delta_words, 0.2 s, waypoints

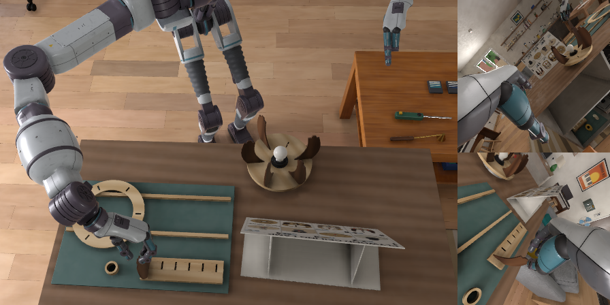R -302 1195 389, -2 94 -34, 100 3 1, 15, tips 22 40 153, 34 76 155, 9 76 155. L 494 1158 1066, 9 93 -36, 30 32 90, 83, tips 21 14 152, 22 -125 154, 8 -54 93. Base. Camera 1394, -4 86 51, 100 4 0

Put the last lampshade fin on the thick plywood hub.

R down 24 near 3 ccw 1 open 1t500500500i500500500m500500500 L right 0 tipaway 0 open 1t501500501i500496499m500500500
